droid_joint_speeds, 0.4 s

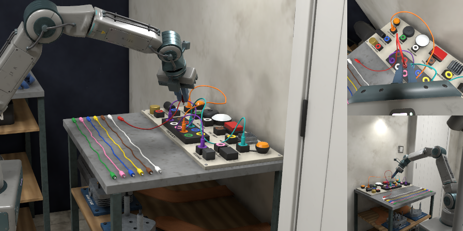R joints 15 28 22 83 24 52 -68, 675 112 130, 30 50 -81, 86 -52 -1, 10. Torso joints 371. Base. Camera 315 -1588 606, 18 94 -29, 98 -19 2

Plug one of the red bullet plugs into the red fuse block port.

[-0.13, 0.18, 0.00, 0.05, -0.04, -0.29, 0.05, 1.00, 0.000, 0.000, 0.000, 0.000]
